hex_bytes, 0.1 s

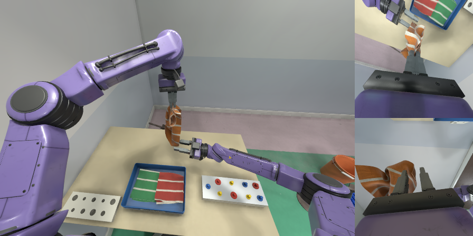R -2 532 346, -98 1 21, -20 22 -95, 32. L -20 305 404, 1 100 -1, -99 0 -13, 3. Base. Head 3 44. Camera 1535, 0 70 72, 100 0 0

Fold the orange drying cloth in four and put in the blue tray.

7E57FD7FF800800800FFF800800800800800800FDA800800800800800
